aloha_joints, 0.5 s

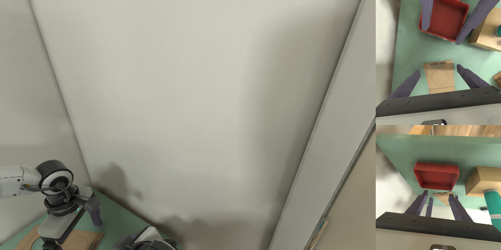R joints 16 -4 -48 107 3 -75 9, 445 134 58, 52 49 -70, -68 73 0, 69. L joints 99 36 -125 89 -81 61 -59, 502 229 27, 0 0 -100, -96 28 0, 120. Torso joints 373. Base. Camera 160 -15 571, 87 -15 -47, -16 -99 0
[1.734, 0.629, -2.183, 1.545, -1.409, 1.063, -1.023, 0.94, 0.277, -0.063, -0.844, 1.875, 0.061, -1.311, 0.160, 0.54, 0.373, 0.000, 0.000, 0.000]

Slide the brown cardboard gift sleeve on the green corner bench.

[1.696, 0.616, -2.187, 1.518, -1.423, 1.037, -1.026, 0.88, 0.277, -0.063, -0.844, 1.874, 0.062, -1.310, 0.159, 0.54, 0.373, 0.000, 0.000, 0.000]
